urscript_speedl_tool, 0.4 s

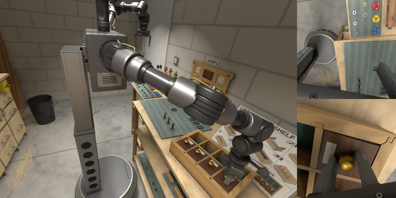R 399 563 371, 0 100 0, -49 0 -87, 33. L -42 148 1322, 0 100 0, 100 0 5, 110. Base. Camera 1519, 4 47 88, 100 -8 0

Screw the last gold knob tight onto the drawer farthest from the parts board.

speedl(in_tool([0.000, 0.000, 0.000, 0.01, 0.01, -2.07]), a=5) # right
rq_move(179) # right
speedl(in_tool([0.000, 0.000, 0.000, 0.00, 0.00, 0.00]), a=5) # left
rq_move(0) # left
set_base([0.000, 0.000, 0.000])
